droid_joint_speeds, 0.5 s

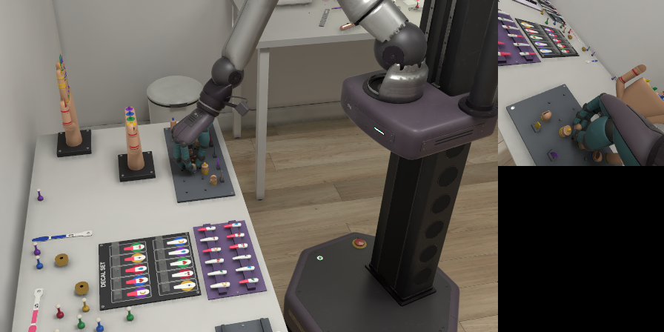R joints 54 50 31 112 -39 -5 -9, 510 -150 786, 0 0 -100, 99 17 0, 7, tips 15 35 125, 24 55 125, 6 57 126, -10 41 60, -21 40 55. Torso joints 653. Base. Camera 923 954 1629, -37 -72 -58, -89 45 1

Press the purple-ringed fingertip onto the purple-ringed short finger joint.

[0.06, -0.05, 0.08, 0.02, -0.01, 0.07, 0.01, 1.00, 0.000, 0.003, 0.000, 0.000, 0.000, 0.000, 0.000, 0.000, 0.000, 0.000, 0.001, -0.003, 0.000, 0.002, -0.002, 0.000, 0.000, 0.000, 0.000]
